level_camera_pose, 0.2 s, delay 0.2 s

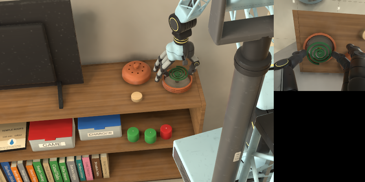R 148 1288 1297, -1 100 0, -100 -1 -9, 79, tips 0 -53 176, 30 95 176, 0 49 178, -30 95 176. Base. Camera 1358, -2 73 68, 100 2 0
R537822574499600500400499491079t500500500i500500500m500500500r500500500 B500500500

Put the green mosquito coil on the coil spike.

R537825574499600500400499491064t500511499m500484498r500501500
